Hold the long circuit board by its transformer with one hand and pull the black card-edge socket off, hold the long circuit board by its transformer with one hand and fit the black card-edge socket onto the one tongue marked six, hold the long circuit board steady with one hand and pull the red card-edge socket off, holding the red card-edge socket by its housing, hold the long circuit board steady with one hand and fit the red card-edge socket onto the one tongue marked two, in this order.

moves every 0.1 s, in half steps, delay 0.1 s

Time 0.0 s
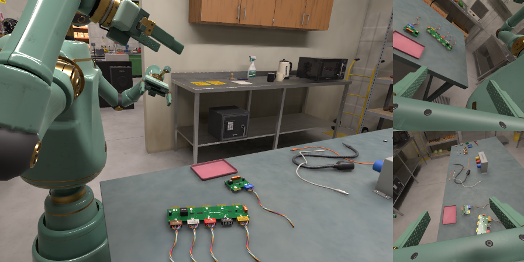C520 R486505392575548546552500415110e436536324 L462558493516533407415457470110e399579570

hold
R510510506499500506500 L511504493
R526526516498500515500 L529514483498498503500
R544546525497502524500 L547522466497496505500
R555564529496502533500 L557530450499496506500
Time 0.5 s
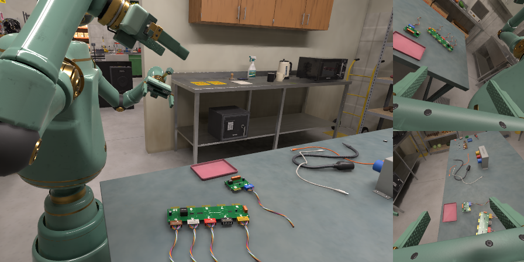C520 R493512396568559544551505414110e437533324 L469561488516532407416454470110e403581566

R555578529494504536500 L556532436501498506500
R550588526494506536500 L548532426507500504500
R541594521492508535500 L537532422510502504500e557506450
R535600515490510536460 L528530416512504500460
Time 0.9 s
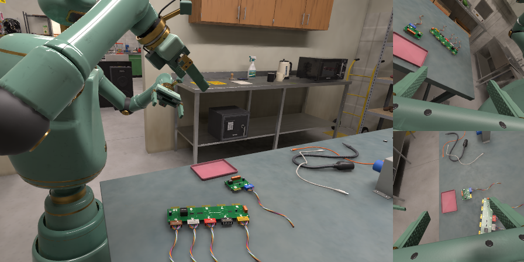C520 R502529401553575539546514412110e442525326 L478568475514537408417453468110e416583557

R528606508488510535460 L519530413514506497460
R521610501489510533460 L510530412517506496460
R511612493488512530460 L501530411519506493460
R501614487487514529460 L495530410521508489471
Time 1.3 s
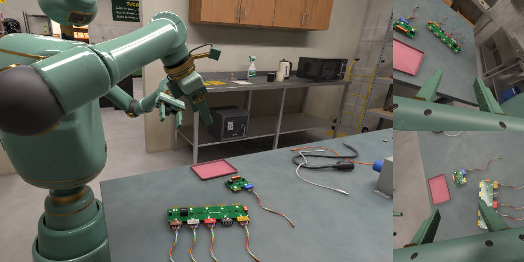C520 R507555401532591528533516407040e447520328 L480576454511548413414461468029e426582546

R494612480485512528472 L490530414522508488500e541490448
R488612474484512526500 L486532416524510484500e538490446
R482608468484512523500 L480534422524510480500
R475604464484512523500e514510504 L478532430524510480500
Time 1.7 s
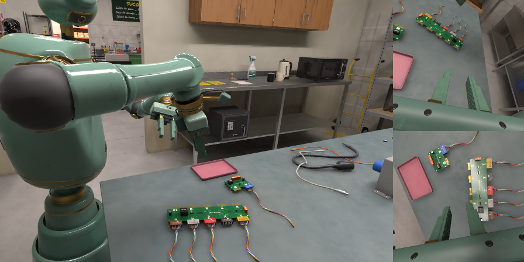C520 R505576396518597516523512404027e451520330 L477582438511559420408475469029e434579535

R470602461482512522500e512512503 L478530440523510479500
R468600457483510520500e511512505 L481528446521510478500
R470584458485508517500e509506505 L482524456518508478500
R474564463488508512500e508504503 L485520467515506483500
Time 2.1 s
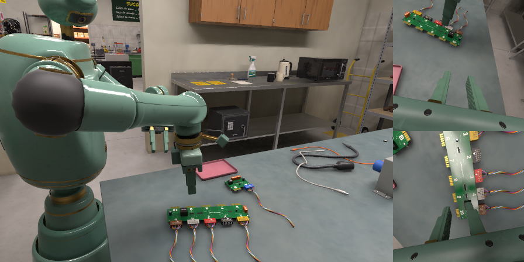C520 R498597387503600504515503401027e453522331 L473589427515569429404494474029e439576527

R481538477491504506500e505500503 L490512482509504489500
R492516490
R498502499
hold
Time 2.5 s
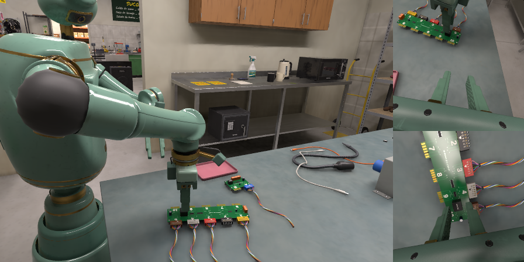C520 R496603384500600500513500401027e454522332 L472590424517571432403500475029e440575525

hold
hold
R498518503500502500500
R497536505
R496534502e518494509
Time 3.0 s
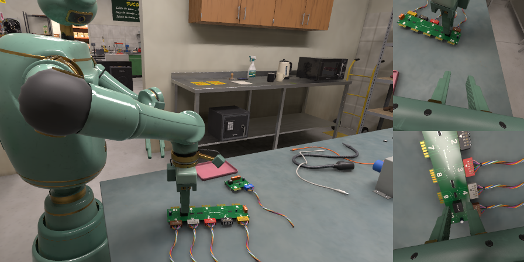C520 R496607385500600500512500401027e456522333 L472590424517571432403500475029e440575525

R497520501e510492506
R500508500
hold
hold
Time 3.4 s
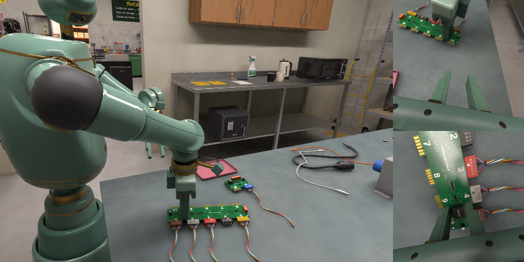C520 R496610385500600500512500401027e457521334 L472590424517571432403500475029e440575525

R500500500500500500472
hold
hold
hold
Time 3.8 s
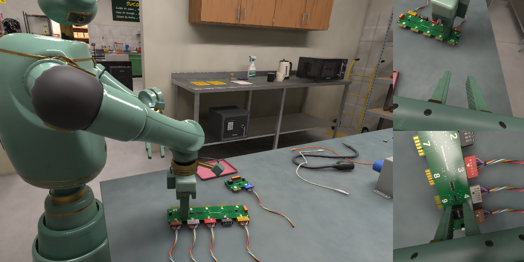C520 R496610385500600500512500401017e457521334 L472590424517571432403500475029e440575525

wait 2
R499490502
R496484502
R487484518501496498500
R473490535501492498500
R458494556500488500500
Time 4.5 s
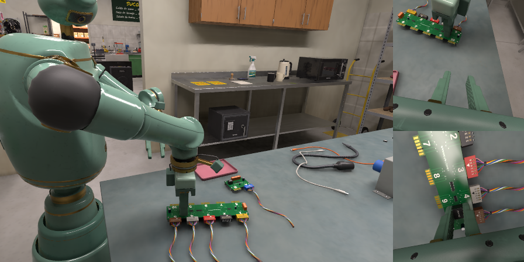C520 R494607387500600501514500401017e458520334 L472590424517571432403500475029e440575525

R450496570500484500500
R455500562500486500500e542474538
R467504543502490501500e534478533
R482508522
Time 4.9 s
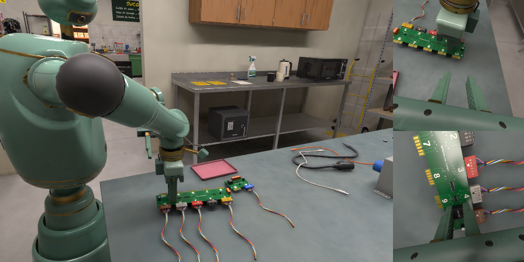C520 R485607400500600500523500403017e466515341 L472590425517571432403500475029e440575525

R493512507
R499510502501500498500
R500504500e502494504
R500502500
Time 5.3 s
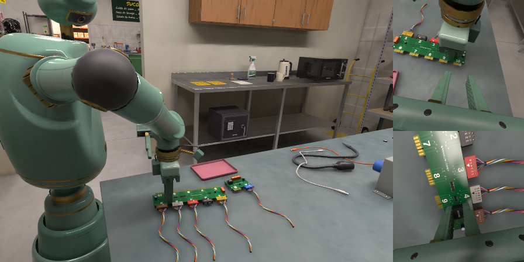C520 R483609402500600501524501403017e468515343 L472590424517571432403500475029e440575525

hold
hold
R500498500500500500500
hold
hold
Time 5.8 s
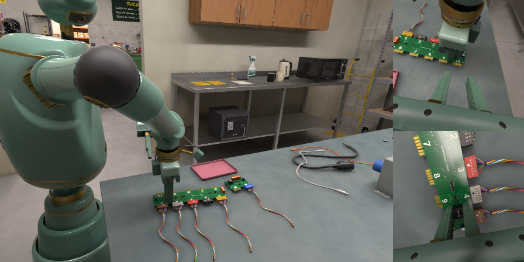C520 R483610402500600500524501403017e468514343 L472590424517571432403500475029e440575525

hold
R498500499500500500510
hold
hold
hold
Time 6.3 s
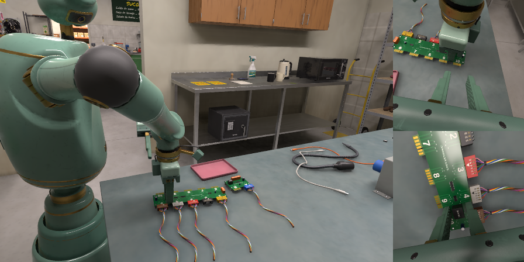C520 R483610402500600500524501403027e468514343 L472590424517571432403500475029e440575525

R499498502
R499484502
R500466500500502500507
R512462500500524496500
R527470502500552493500
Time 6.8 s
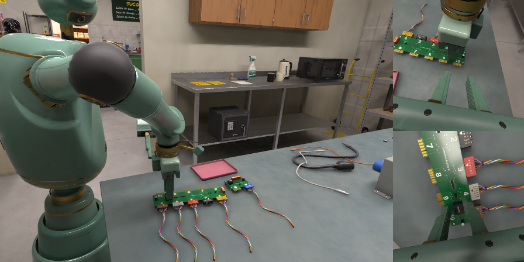C520 R485604402502600501512500401034e466513342 L472590424517571431403500475029e440575525

R543478503500566493500
R556484501500570493500
R564490499499570490500
R569492498496570491500 L501498498
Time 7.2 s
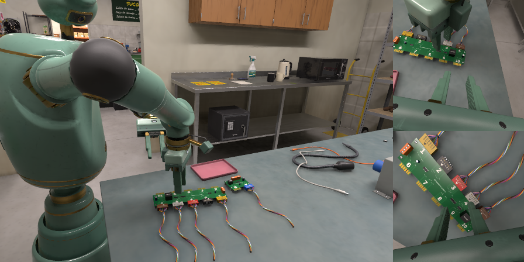C520 R495601402506600498467500405034e468512344 L472590424517571432403500475029e440575525

R569494495496570491500 L507500485
R564498495497570493500e529490537 L516502467
R555504491495570492500e528484538 L524506446
R541508490495570492500e527484540 L529510433e520476444
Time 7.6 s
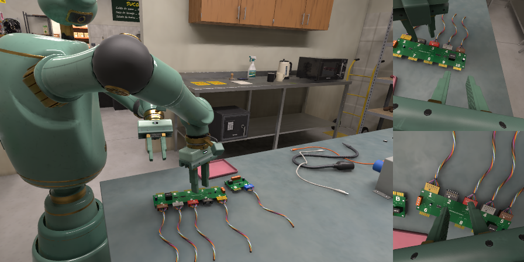C520 R509601400507599491424500435034e474509351 L475591418517571432403500476029e442574519

R522512490494568494500 L531520430e524464446
R507516493493566496500e521494534 L529528433e518470445
R499514494495546497500e516494527 L523534451e507486458
R500504500497520498500 L513536471498500499500e503492476
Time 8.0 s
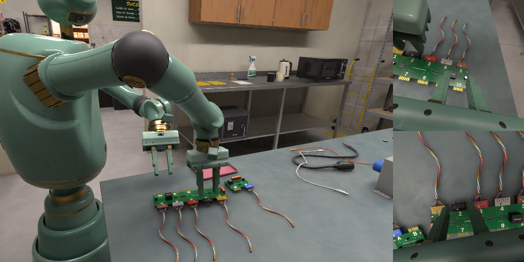C520 R512604399504599483403500474034e479508358 L482597405517571432403500475029e446568508

L506524487e501496491
hold
R498500499 L499502502500500500500
L499500502
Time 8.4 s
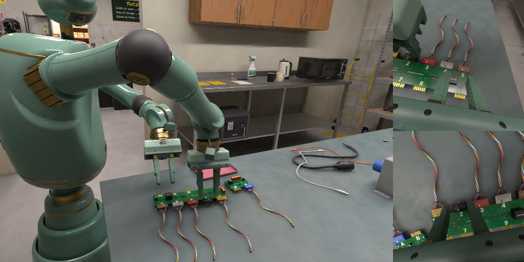C520 R512604399504598483403500476034e479508359 L483600403517571431403500476029e446568506

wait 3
R497498501
hold
hold
R500512500502500501500 L509530494
R500524500 L516558486503500499500
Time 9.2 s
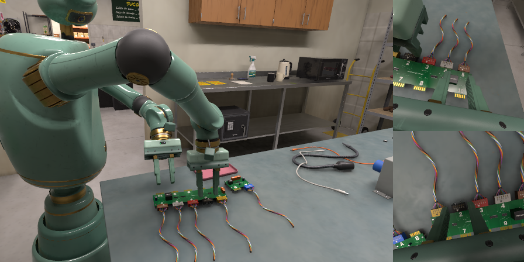C520 R512605399504598483403500476034e479508359 L483603403517571431403500476029e445569506

R500528500 L512552488
R497524501 L503530495
R497518501501500498500 L497512501
R499512502 L497504501
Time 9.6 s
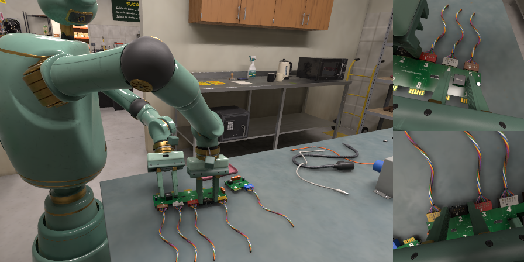C520 R512611399504599484403500476034e481511360 L485610401517571432403501476029e443571502

R500506500
hold
hold
L500500500500500500471
hold
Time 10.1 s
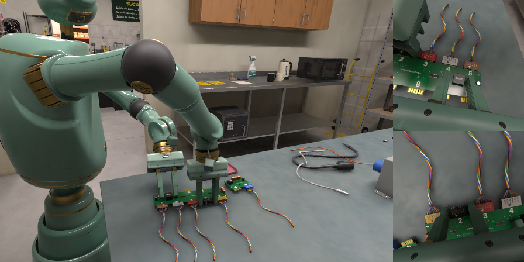C520 R512611399504599484403500476034e481512360 L485611401518571432403501476029e443571502

hold
hold
R498498499500500500466 L500504500
L498510499
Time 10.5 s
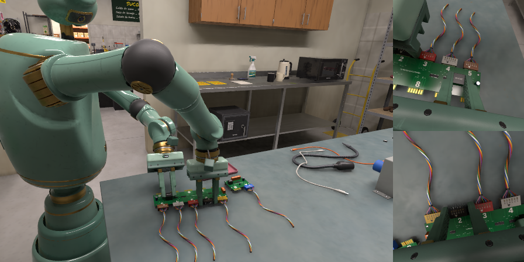C520 R512611399504599484403500476029e481512360 L485611401517571432403501476019e443571502

L501516498
R497500501 L501522498
L503524499
hold
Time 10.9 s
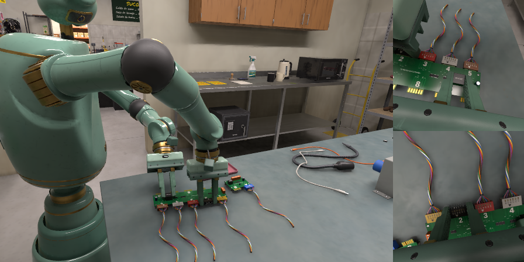C520 R512611399505599484403501476029e481512360 L485611401518570431403501476019e443571502

hold
R498498496502504501500 L503528499
R499498490500506500500e498494496 L503530499
R499498486500508500500e496490500 L503532499
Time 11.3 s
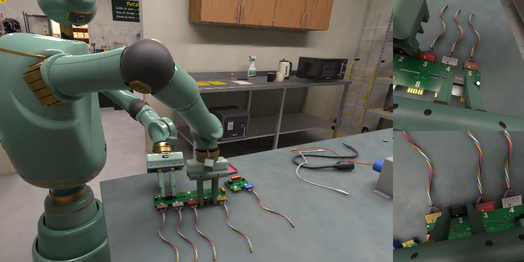C520 R512611398504599484402501479029e481511359 L485611401517570430403501477019e443571502

R501498484500508500500e498486503 L502534501
R502498482e494490494
R504498482
R508498479498494499500
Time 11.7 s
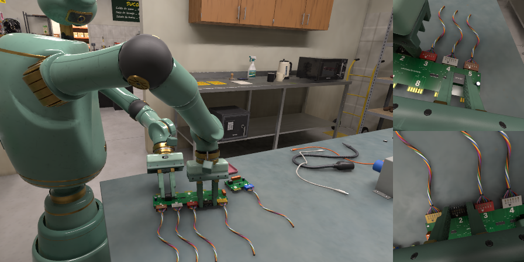C520 R512611396504599484402501481029e480510359 L484611400516569429402502479019e442572502

R513498480498490499500
R514498485498492499500
hold
hold
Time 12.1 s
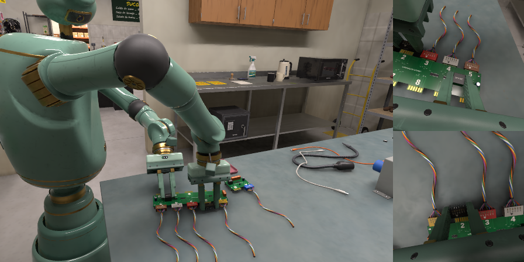C520 R513611393505599484403501476029e479510358 L484611400518569429403502477020e442572502

L503534507
R501500498
R501500498
R501492498
R502480501
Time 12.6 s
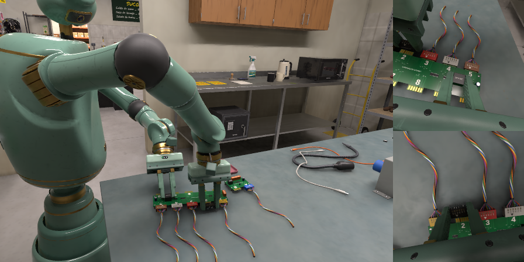C520 R513611393505599484403501476029e479509358 L484611400518569429403502477020e442572502

R503474502499484502500
R506478501499454502500
R507484504499432502500
R507490511500426500500
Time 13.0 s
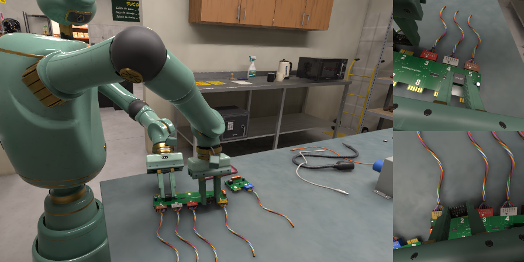C520 R514606394508599485411501455029e477505357 L484611400518569429403502477020e442572502

R508492517500424500500
R509494520500426500500
R510494522500426500500
R509498527499426502500
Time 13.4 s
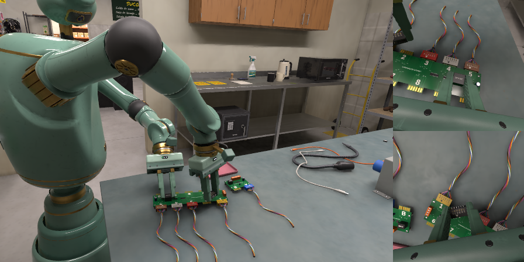C520 R515604398515598492448501415029e476503357 L484611400518569429403502477020e442572502

R509498531499424502500
R511500532500424500500e502502501
R510500534500426500500
R508502533502426501500
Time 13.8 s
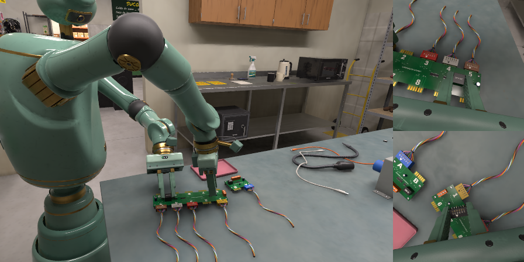C520 R517603404518598501501501400029e477503358 L484611400518569429403502477020e442572502

R507502535502424501500
R508504533500424500500
R508506533500426500500
R506506532499426502500
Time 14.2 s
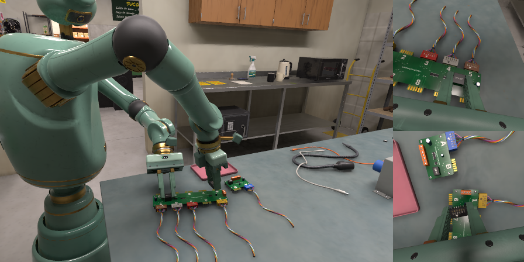C520 R518604412515598510554501416029e479503361 L484611400518569429403502477020e442572502

R505506526499424502500
R504508524502424501500
R502510520502424501500e510524504
R501510517502424501500e510526504
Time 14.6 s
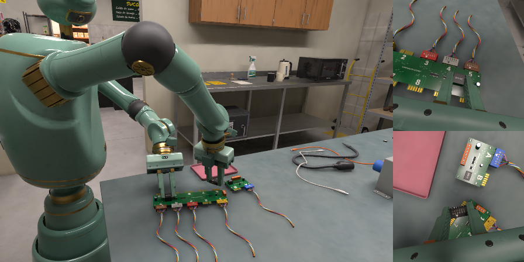C520 R518605418506598517593501464029e482506364 L484611400518569429403502477020e442572502

R500512512499424502500e510522506
R500516507499424502500
R501520503502442501500
R500526500502472501500
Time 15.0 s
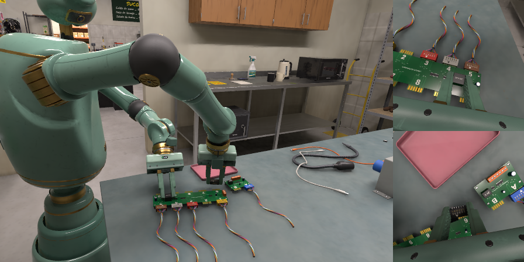C520 R518608420497598518599501510029e484511366 L484611400518569429403502477020e442572502

R501522498500492500500
hold
hold
R503502499
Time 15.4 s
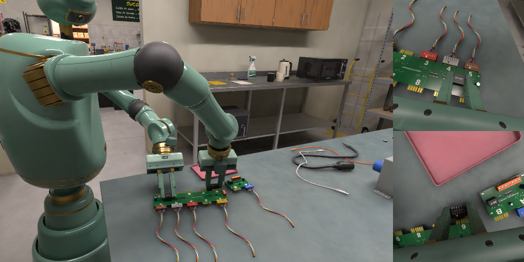C520 R518611420496598518598501518029e485513366 L484611400518569429403502477020e442572502

hold
R504502498
R506502494
R508504491
R506504490
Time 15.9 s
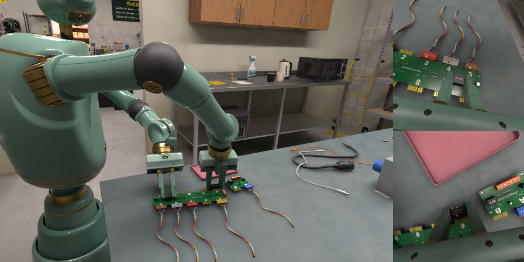C520 R519611419496598518598501518029e485513366 L484611400518569429403502477020e442572502

R504502490
R504502490
R505502489
R506502487
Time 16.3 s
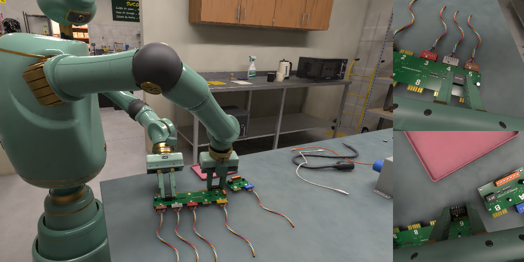C520 R519611418495598518598501518029e484513365 L484611400517569429403502478020e442572502

R506502487500498500500
R505502484500490500500
R505502484497498501500
R507502488497524501500 L504534509
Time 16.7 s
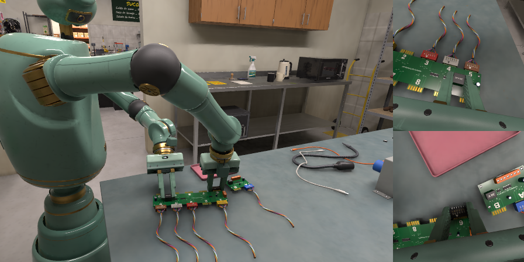C520 R519611416495598519598501520029e484514364 L484611400517568429402502479020e442572502

R506502490
R505502489498490499500
R502502489498484499500
R504502490498514499500
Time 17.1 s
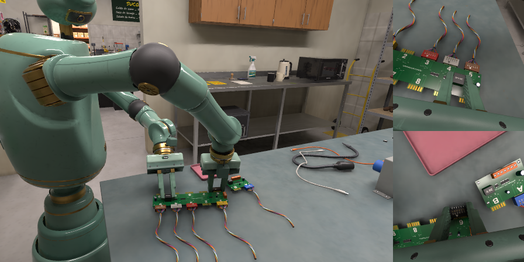C520 R520611416495598519598501518029e483513364 L484611400517568429402502479020e442572502

hold
R504502490499488502500
R502502489499484502500
R504502490497514501500
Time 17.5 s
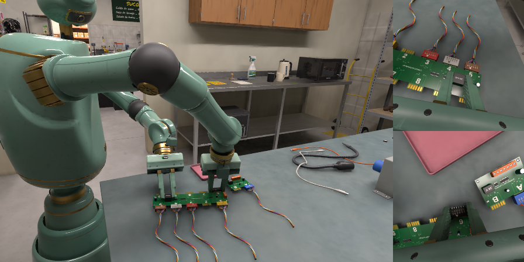C520 R520611415495598519599502517029e483513363 L484611400517568429402502479020e442572502

R505502491498518499500
R503502492498488499500
R503502492497484501500
R504502493497512501500e497504493
